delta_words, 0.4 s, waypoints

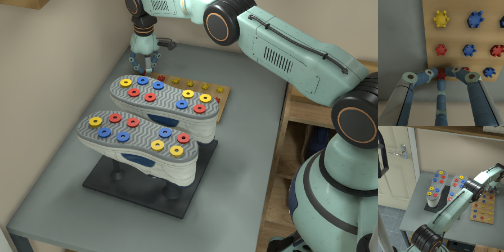R -130 856 1145, -1 100 2, -72 1 -70, 17, tips 0 -15 147, 15 9 146, -14 9 147. Base. Camera 895, 1 70 72, 100 -1 0

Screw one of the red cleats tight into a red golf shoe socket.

R right 22 up 121 near 85 tipnear 1 ccw 19 tipright 1 close 14t500504498i496498498m505497498 B500500500
